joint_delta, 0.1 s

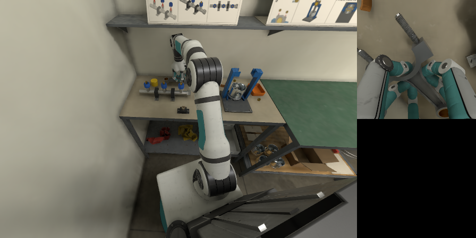R joints 7 39 63 -5 74 -78, 730 -107 55, 7 -10 -99, 31 95 -7, 30, tips 0 -25 144, 20 -2 142, 19 11 143, -19 13 142, -20 -1 142. Torso joints 412. Base. Camera 14 161 571, 57 -20 -80, -33 -94 0

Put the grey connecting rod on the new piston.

R517425608474478562485t500526483i465488476m461493478r538494480l534480478 B500500500
